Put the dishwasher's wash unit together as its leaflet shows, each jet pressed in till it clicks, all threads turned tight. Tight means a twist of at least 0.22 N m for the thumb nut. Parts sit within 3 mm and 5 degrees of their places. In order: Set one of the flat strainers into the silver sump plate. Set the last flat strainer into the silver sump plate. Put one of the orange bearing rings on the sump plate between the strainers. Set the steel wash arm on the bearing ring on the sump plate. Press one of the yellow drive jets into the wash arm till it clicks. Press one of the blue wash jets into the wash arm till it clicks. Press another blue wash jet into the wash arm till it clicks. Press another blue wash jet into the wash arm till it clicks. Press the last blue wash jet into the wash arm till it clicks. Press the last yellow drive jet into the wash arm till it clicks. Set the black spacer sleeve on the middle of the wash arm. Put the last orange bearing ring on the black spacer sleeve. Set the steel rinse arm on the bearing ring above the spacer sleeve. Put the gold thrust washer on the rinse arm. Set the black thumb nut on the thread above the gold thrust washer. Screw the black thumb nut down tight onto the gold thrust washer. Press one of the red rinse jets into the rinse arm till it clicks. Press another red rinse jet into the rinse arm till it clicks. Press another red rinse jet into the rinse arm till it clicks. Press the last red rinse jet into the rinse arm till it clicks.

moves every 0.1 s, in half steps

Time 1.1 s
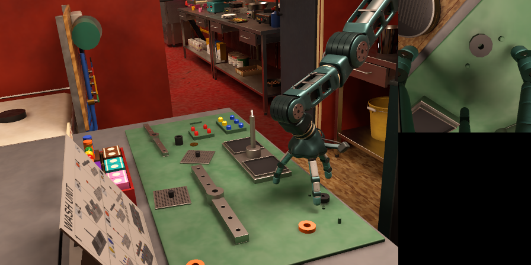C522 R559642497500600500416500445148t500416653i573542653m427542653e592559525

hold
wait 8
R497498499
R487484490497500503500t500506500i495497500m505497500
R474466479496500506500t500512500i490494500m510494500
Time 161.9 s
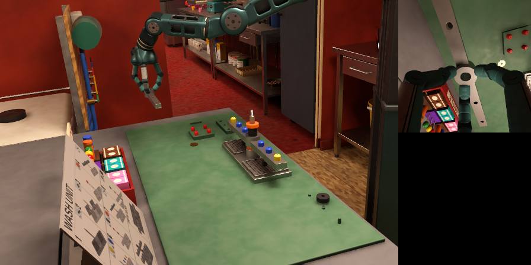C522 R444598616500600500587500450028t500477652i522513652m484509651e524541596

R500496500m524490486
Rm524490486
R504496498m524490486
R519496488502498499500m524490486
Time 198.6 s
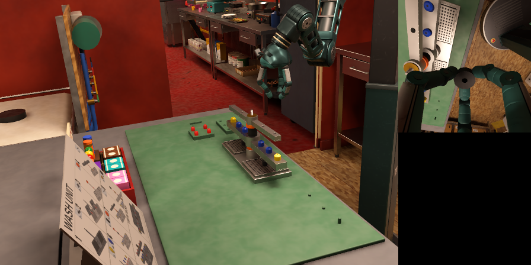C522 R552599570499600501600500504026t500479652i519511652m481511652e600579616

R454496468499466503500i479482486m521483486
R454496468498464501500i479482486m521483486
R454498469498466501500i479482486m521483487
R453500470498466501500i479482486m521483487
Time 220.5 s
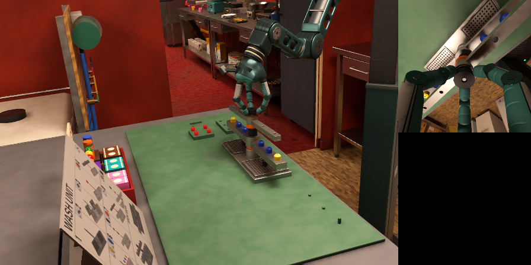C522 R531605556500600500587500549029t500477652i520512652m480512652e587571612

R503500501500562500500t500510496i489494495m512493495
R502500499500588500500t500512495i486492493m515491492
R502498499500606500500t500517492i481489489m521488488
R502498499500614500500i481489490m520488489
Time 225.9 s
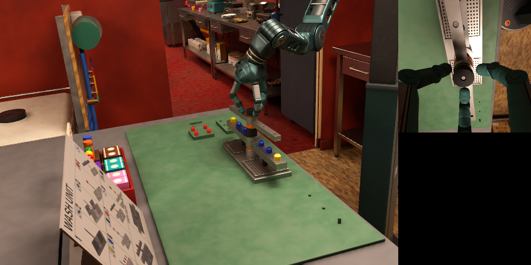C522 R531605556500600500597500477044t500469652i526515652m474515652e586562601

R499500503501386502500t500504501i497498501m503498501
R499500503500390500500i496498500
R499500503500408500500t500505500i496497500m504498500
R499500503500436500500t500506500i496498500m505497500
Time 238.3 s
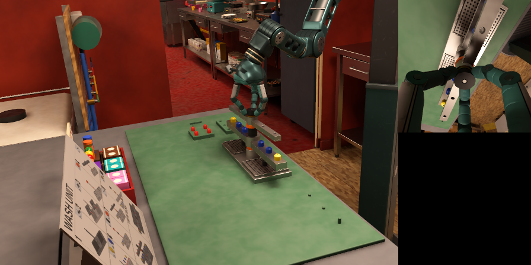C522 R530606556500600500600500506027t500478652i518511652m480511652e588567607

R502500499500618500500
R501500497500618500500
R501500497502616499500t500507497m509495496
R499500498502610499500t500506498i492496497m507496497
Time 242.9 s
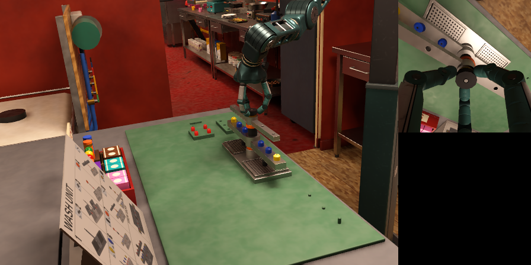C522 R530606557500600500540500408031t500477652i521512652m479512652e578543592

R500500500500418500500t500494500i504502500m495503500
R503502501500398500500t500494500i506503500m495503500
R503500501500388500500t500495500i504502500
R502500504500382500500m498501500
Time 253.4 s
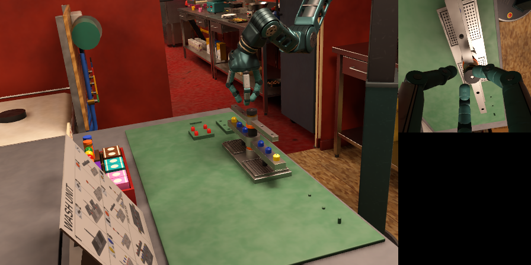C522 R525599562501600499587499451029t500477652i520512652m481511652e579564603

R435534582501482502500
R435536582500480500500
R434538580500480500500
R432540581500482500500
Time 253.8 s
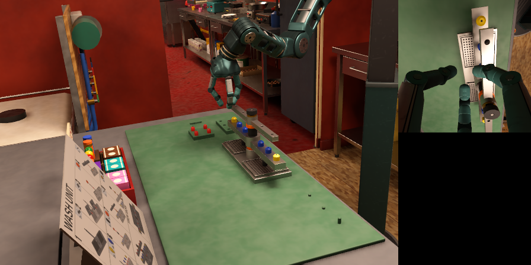C522 R512606579501600500593499464029t500477652i520512653m480511653e574569615

R434542580501482502500
R436544579501482502500
R438546579501480502500
R437548577498480501500
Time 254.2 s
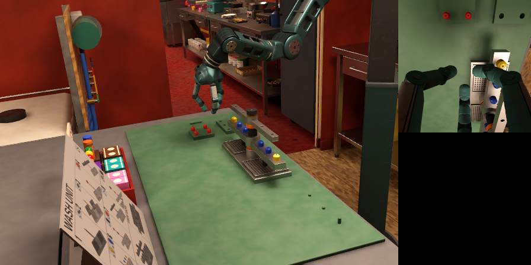C522 R498615596501600500597500477029t500477652i520512653m480511653e570572625

R440554573498482501500
R445560569501482502500
R450564562501482502500
R466560543499486503500
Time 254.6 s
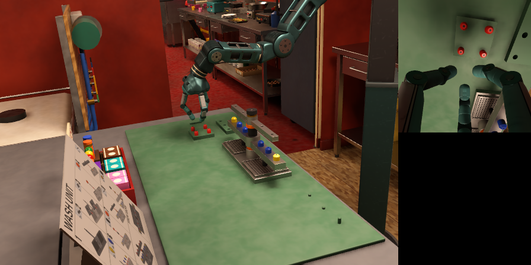C522 R486627610501600500599499490029t500477652i520512653m480511653e565571632

R480552524499490503500
R493532509
R497512503500498500500
hold
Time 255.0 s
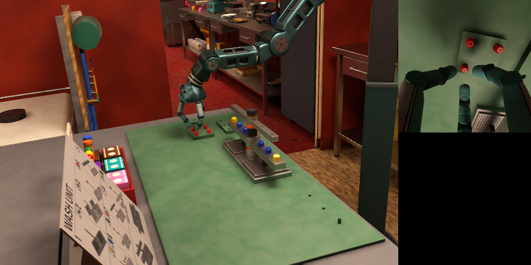C522 R484635613500600500600500495029t500477652i520512653m480511653e563570634

hold
R501512497501500502500
R501528497t500503500i497498500m503498500
R501536497t500505500i495497500m505497500
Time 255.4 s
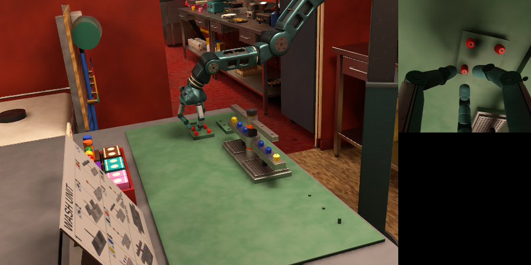C522 R484637613500600500600500495028t500478652i519511653m481511653e563569634

R499532498t500505500
R499520498t500505500i495497500m505497500
R500508500t500505500i495497500m505497500
Rt500505500i495497500m505497500
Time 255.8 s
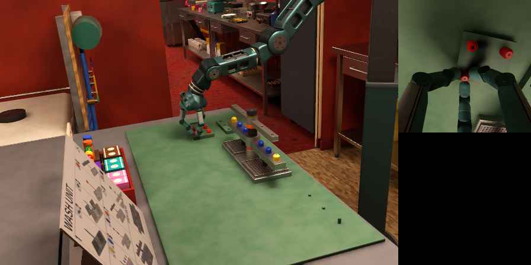C522 R484642613500600500600500495015t500484652i514508653m487508653e562568633

Rt500505500i495497500m505497500
Rt500503499i495497498m504498498
Rt500509495i488493492m512493492
Rt500514492i481489487m519489487
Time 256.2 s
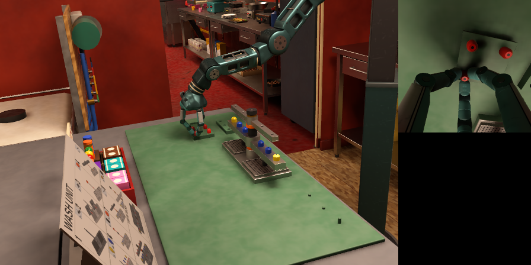C522 R484642613500600500600500495010t500486653i512507653m489507653e562568633

Rt500516491i479488486m520488486
Rt500513493i482490489m517490489
Rt500510495i485491491m514492492
hold
hold
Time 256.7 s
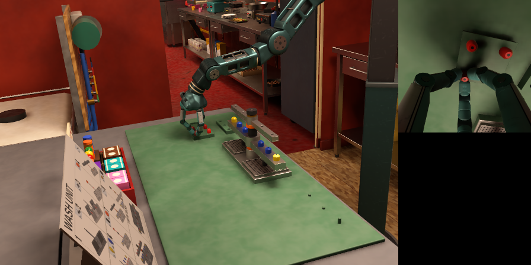C522 R484642613500600500600500495009t500487652i512507653m489506652e562568633

R502480495500498500500
R505460485500496500500
R514450455500494500500
R524452424500490500500i485491491
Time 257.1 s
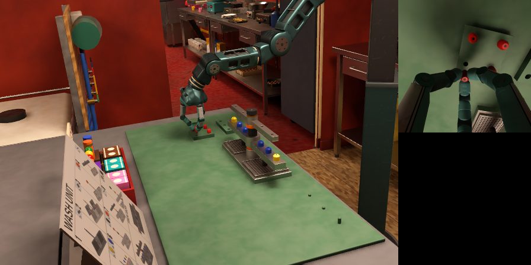C522 R485636609500600500600500497009t500487652i512507653m489506652e564570632

R531458404500488500500
R531464400500488500500
R531466400502488499500
R531468400500488500500
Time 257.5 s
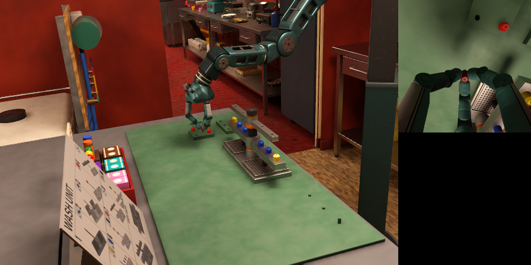C522 R491628589499600501600501506009t500487652i512507653m489506652e566568623

R533468399500486500500
R536468400500486500500
R539468403500488500500
R544466403500488500500
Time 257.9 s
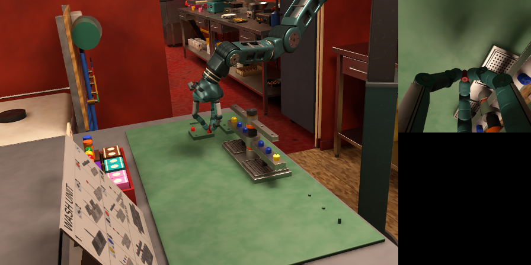C522 R499621569499600501599501515009t500487652i512507653m489506652e568563612

R547464406500488500500
R551464409500488500500
R557464413500488500500
R562460415500486500500
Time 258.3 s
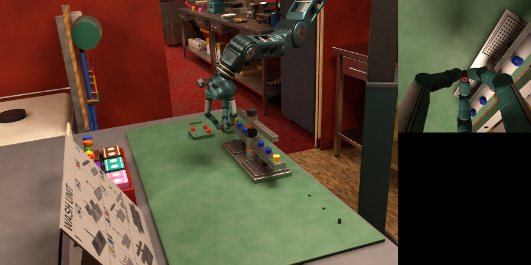C522 R509614549499600501597501524009t500487652i512507653m489506652e571557602

R567460422500486500500
R572458428499488498500
R578458432499488498500
R579458436500488500500
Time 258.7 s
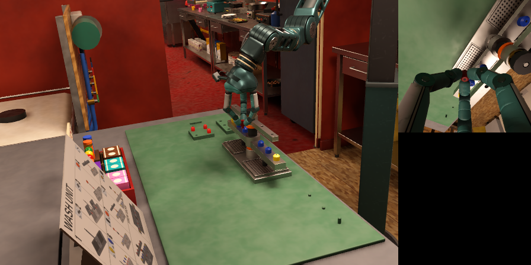C522 R524605534499600501595501532009t500487652i512507653m489506652e578554594

R581464440500488500500
R576470444500488500500
R560492457502490499500
R540512472
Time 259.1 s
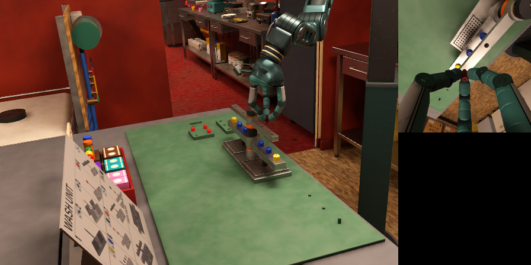C522 R539600523498600501592501540009t500487652i512507653m489506652e585551588

R519516488
hold
R498502501
R498500501
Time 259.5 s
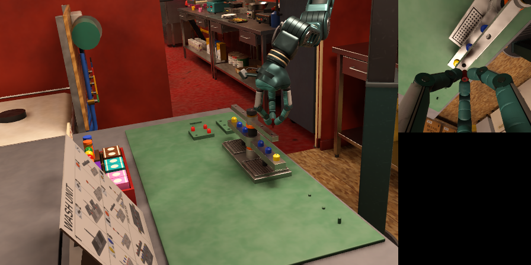C522 R541602521499600502591500541009t500487652i512507653m489506652e586550587

hold
R500502500t500513493i483489489m516490490
R498516501497498499500t500518490i477486484m522487485
R496528502495498498500i476486483m523487484
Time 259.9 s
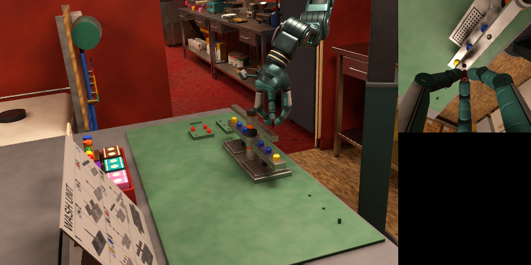C522 R541603521499600501591501541009t500487652i511507653m489506652e586551587

R494530502t500518489
R496526502
R500526500
R502530499
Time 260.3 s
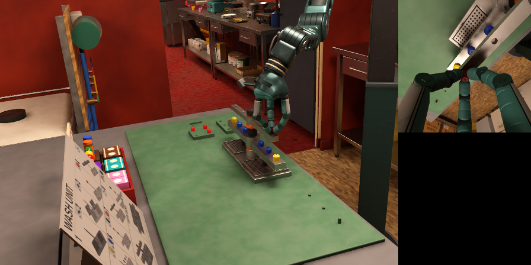C522 R540609521500600499591500541009t500487652i511507652m489506652e586552588

R500532500
R503540501t500520488i473484480m525485481
R503540501t500523486i470483477m529483477
Rt500525484i468482474m531482474
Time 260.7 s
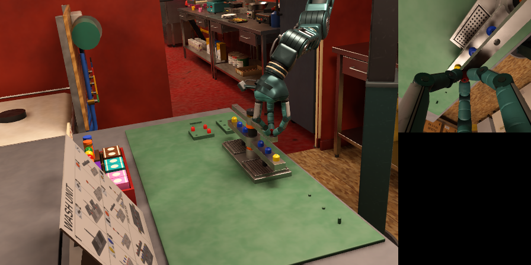C522 R540610521498600498591502541008t500488651i511506651m490506651e585550587

R501526502
R501512502
R503500501
R503490501
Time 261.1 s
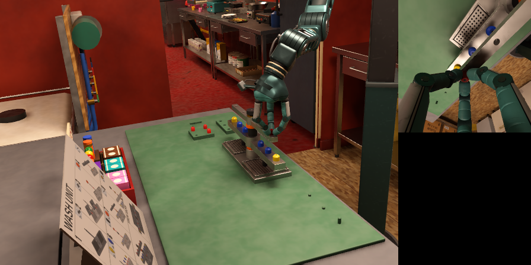C522 R540610521499600499591501541008t500488651i511506652m490506651e586552588

R503490503
Rt500523486i470483477m528484477
R501492502i469482476m530483476
Rt500525484i468481473m531482474
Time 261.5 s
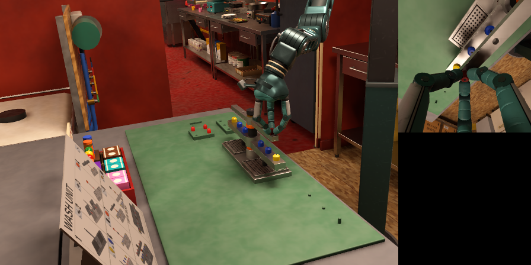C522 R541609521500600500591500541008t500488651i511507652m490506652e586552588

Rt500524485i469482475m530483476
Rt500512494i484491490m516491490
Rt500499500i499500500m501500500
Rt500499500i501500500m499500500
Rt500499500i501501500m499501500
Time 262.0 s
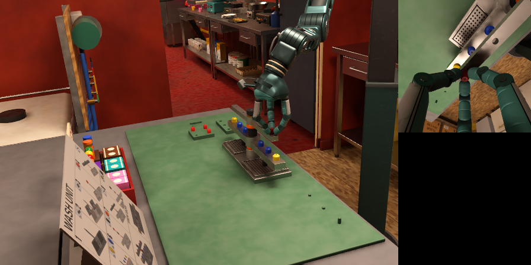C522 R540609521500600499591501541012t500485652i513508653m488507653e586552588

Rt500499499i501501499m499501499
Rt500498499i501501499m499501499
hold
Rt500499500i502501500m498501500
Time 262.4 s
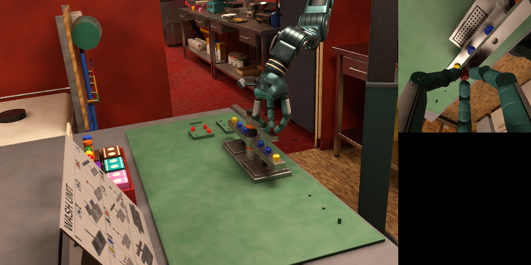C522 R540608521500600499591501541016t500484651i515508652m487508652e586552588

Rt500499501m497501500
Rt500498501
hold
Rm499501501
Rt500498501i501501501m498501501
R499486503500502500500t500495500i504503500m495503500
R495466504t500495500m496502500
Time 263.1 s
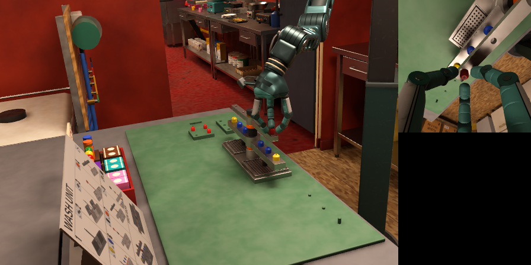C522 R540607521500600499591501541025t500479652i518510652m482511652e586552588

R475464519500506500500
R444480541500510500500
R420506562502514499500
R411526568500514500500
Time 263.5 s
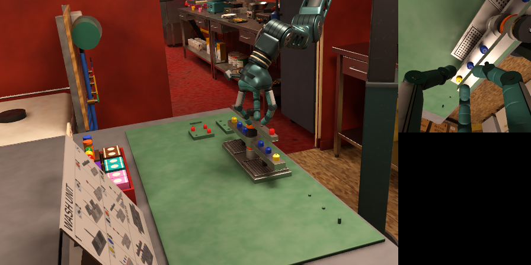C522 R529604530500600500594500534029t500477652i520511652m480511652e581553591

R413538572500514500500
R422542577500516500500
R433540587500516500500
R442540594500514500500
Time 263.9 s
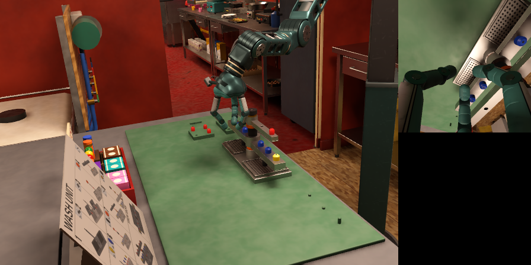C522 R513613547500600500597500523029t500477652i520511652m480511652e574557600

R453538600500514500500
R459538604500516500500
R463536607500516500500
R467536607501514502500
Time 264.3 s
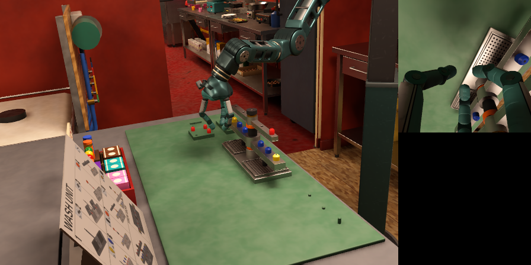C522 R504620568500600499599500513030t500477652i520511652m480511652e572566612

R472534608501514502500
R475534610500516500500
R476532612502516499500
R478534612502514499500
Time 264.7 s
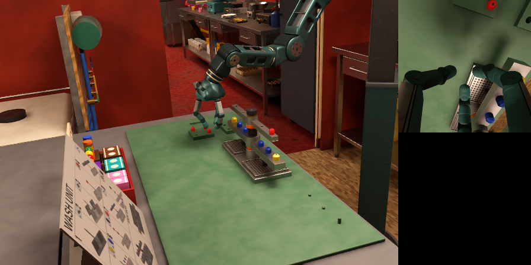C522 R499627591500600500600500502030t500477652i520511652m480511652e573573624

R480532611500514500500
R481532608500514500500
R486526595500514500500
R490522578501512502500
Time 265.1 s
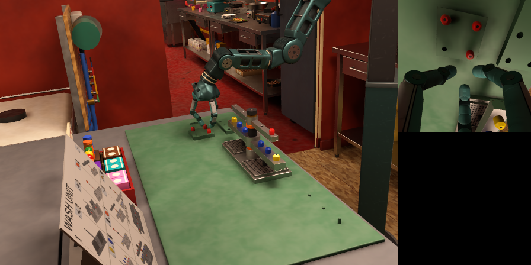C522 R496633612500600499600500492030t500477652i520511652m480511652e574578635

R492512549
R498506520502502499500
R499500503
hold
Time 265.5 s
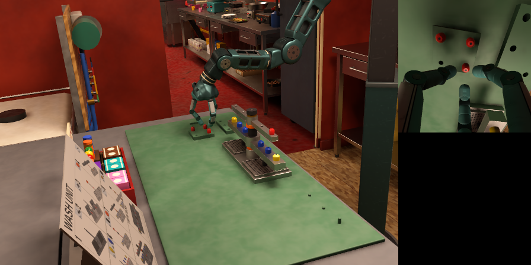C522 R495635616500600500600500490030t500477652i520511652m480511652e575579637

hold
R502508499
R504522500
R504534500501502502500t500504500i496498500m504498500
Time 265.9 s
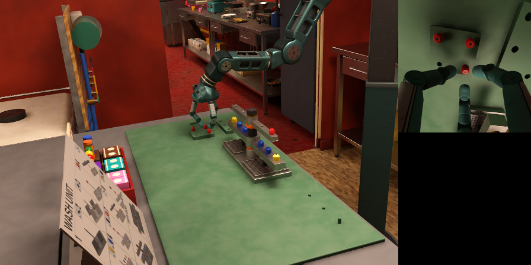C522 R496637616500600500600500490029t500477652i520511652m480511652e575579637

R502538499
R502528499t500504500i496498500m504498500
Rt500504500i496498500m504498500
R500502500t500504500i496498500m504498500
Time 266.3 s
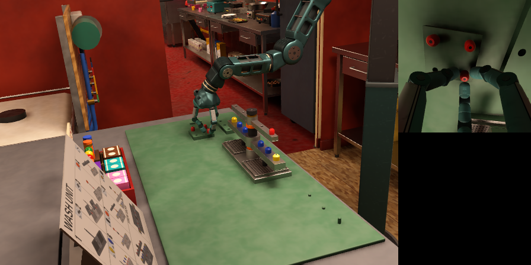C522 R496642616499600500599501490018t500482652i515509652m485509652e575579637

Rt500504500i496498500m504498500
Rt500504500i496498500m504497500
Rt500504500i496498500m504497500
Rt500501500i499499499m502499499
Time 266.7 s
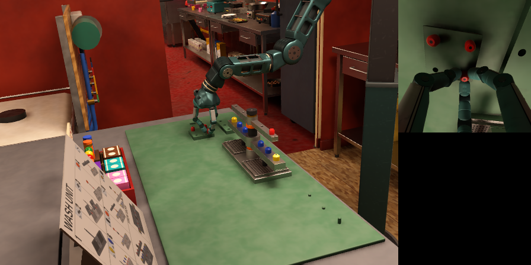C522 R496642616499600500599501490012t500485653i513507653m488507653e575579637

Rt500506496i491495494m509495494
Rt500512493i484490489m516491489
Rt500516491i480489487m520489487
Rt500515492
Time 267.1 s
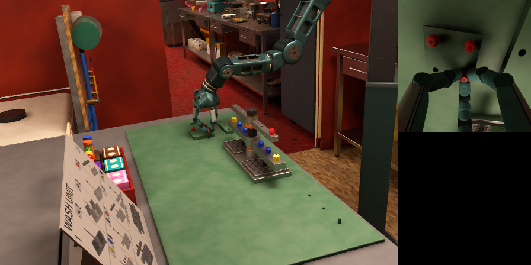C522 R496642616499600500599501490009t500486651i511506651m489506652e575579637

hold
hold
R502482488
R504462472
R506450443
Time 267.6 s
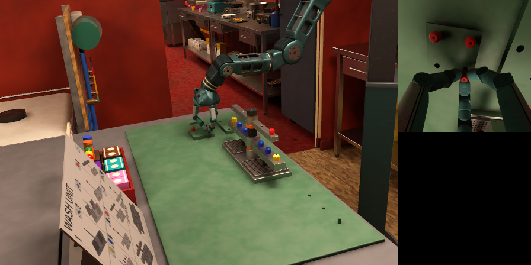C522 R496639614499600500599501489009t500486652i511506651m489506652e575579636

R510448422
R512452406
R512458399
R513462397
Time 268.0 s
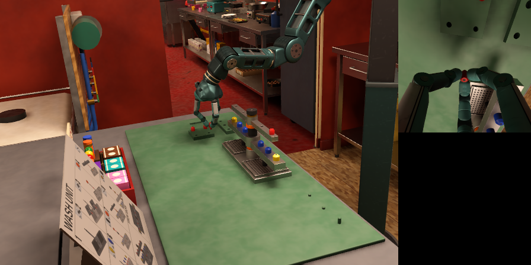C522 R498629596499600500599501490009t500486652i511506651m489506652e573575627

R513464397
R515466398
R517464397
R522462397
